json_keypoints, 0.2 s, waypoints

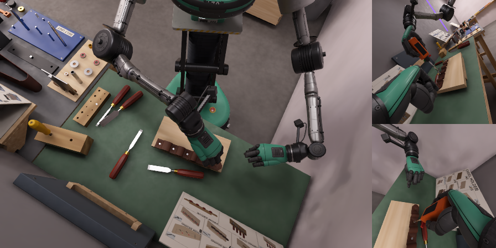R 555 13 1039, -1 3 -100, 66 75 1, 35, tips 15 20 124, 20 71 125, 3 70 125, -13 67 122, -28 67 109. L 540 175 927, 3 -50 -87, -6 86 -50, 0, tips 21 -44 81, 18 -48 124, 6 -44 74, -10 -40 66, -22 -39 60. Base. Camera 718 -75 1732, -33 2 -94, -6 100 4
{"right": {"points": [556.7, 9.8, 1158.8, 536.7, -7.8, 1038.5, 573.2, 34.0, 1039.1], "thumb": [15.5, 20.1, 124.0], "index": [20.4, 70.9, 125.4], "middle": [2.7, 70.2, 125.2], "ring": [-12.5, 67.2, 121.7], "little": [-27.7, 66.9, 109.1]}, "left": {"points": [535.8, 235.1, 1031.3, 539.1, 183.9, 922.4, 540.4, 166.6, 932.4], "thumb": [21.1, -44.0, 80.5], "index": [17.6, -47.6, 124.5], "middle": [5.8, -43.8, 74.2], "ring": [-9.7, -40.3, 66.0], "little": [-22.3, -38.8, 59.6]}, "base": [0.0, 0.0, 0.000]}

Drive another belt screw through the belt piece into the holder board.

{"right": {"points": [558.4, 11.3, 1147.2, 542.9, -1.2, 1027.1, 569.9, 29.9, 1027.4], "thumb": [16.5, 58.1, 110.0], "index": [20.0, 45.7, 117.0], "middle": [3.7, 57.2, 120.2], "ring": [-11.2, 59.6, 119.5], "little": [-27.6, 66.8, 109.1]}, "left": {"points": [536.2, 235.3, 1030.6, 539.5, 184.0, 921.7, 540.7, 166.7, 931.7], "thumb": [21.5, -45.1, 80.7], "index": [16.8, -47.9, 124.3], "ring": [-9.5, -40.0, 66.3], "little": [-22.2, -39.0, 60.0]}, "base": [-0.5, 0.2, 0.000]}
